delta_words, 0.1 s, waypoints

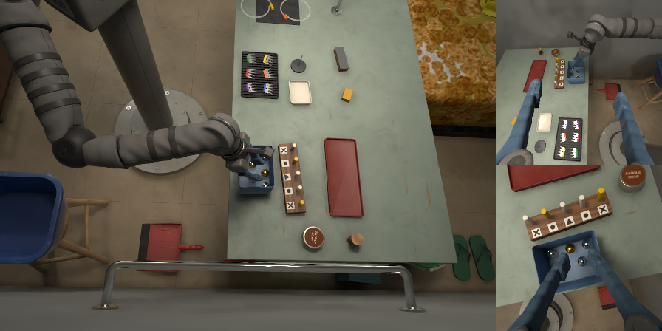R 101 900 301, 45 89 -4, -9 0 -100, 33. L 37 565 646, 9 65 -76, -98 21 7, 124. Camera 1022, 8 94 33, 100 -8 0

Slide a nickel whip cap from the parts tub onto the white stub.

R down 2 tipaway 0
